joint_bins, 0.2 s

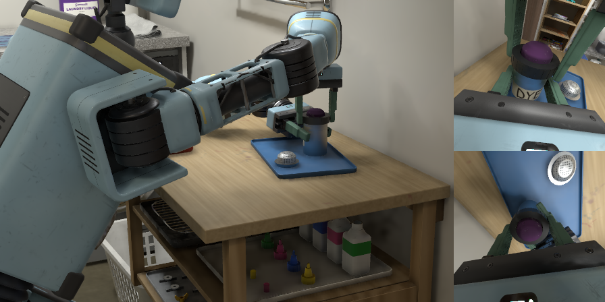R joints 137 -1 -93 49 -79 95 -18, 633 -3 91, 0 0 -100, -92 38 0, 65. L joints 107 30 -78 75 -32 43 -80, 633 -4 53, 7 -98 -20, -100 -7 0, 55. Torso joints 267. Base. Camera -386 -1380 543, 47 83 -30, 87 -50 -2

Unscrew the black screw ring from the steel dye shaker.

126 128 132 126 125 131 44 128 128 128 128 128 128 128 128 104 128 128 128 128
